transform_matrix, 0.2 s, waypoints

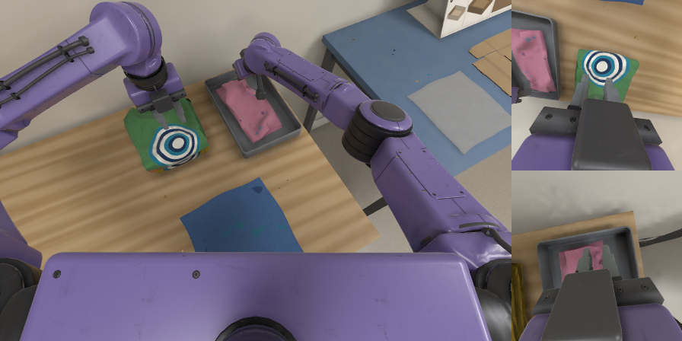R 722 39 60, 53 27 -81, 46 -89 0, 22. L 440 190 202, 0 0 -100, -46 89 0, 30. Base. Head 0 66. Camera 110 0 657, 41 0 -91, 0 -100 0
right matrix: 0.718 0.456 0.525 0.722 0.369 -0.890 0.267 0.039 0.589 0.002 -0.808 0.060; gripper: 0.022
left matrix: -0.889 -0.459 0.000 0.440 -0.459 0.889 -0.001 0.190 0.000 -0.001 -1.000 0.202; gripper: 0.030
base: 0.000 0.000 0.000
head: 0.002 1.153

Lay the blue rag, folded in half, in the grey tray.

right matrix: 0.748 0.457 0.482 0.713 0.385 -0.890 0.246 0.025 0.541 0.002 -0.841 0.086
left matrix: -0.889 -0.459 0.001 0.440 -0.459 0.889 -0.001 0.190 0.000 -0.001 -1.000 0.202
head: 0.002 1.151
